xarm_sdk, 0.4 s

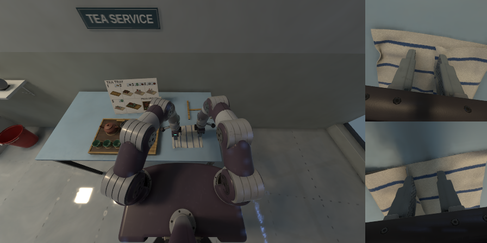R 465 -134 38, -6 0 -100, -100 -6 6, 35. L 441 55 36, -7 0 -100, 100 5 -7, 34. Base. Head 0 57. Camera 16 0 917, 54 0 -84, 0 -100 0
right.set_servo_cartesian([464.9, -133.6, 38.2, 176.7, 0.0, -86.8])
right.set_gripper_position(312)
left.set_servo_cartesian([440.7, 55.1, 36.4, -175.8, -0.2, 93.1])
left.set_gripper_position(303)
base.move(0.0, 0.0, 0.0)
head.move(0.0, 57.1)

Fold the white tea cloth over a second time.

right.set_servo_cartesian([399.5, -144.7, 68.0, 180.1, 0.0, -86.8])
right.set_gripper_position(466)
left.set_servo_cartesian([379.1, 72.5, 67.3, -179.8, 0.1, 93.1])
left.set_gripper_position(466)
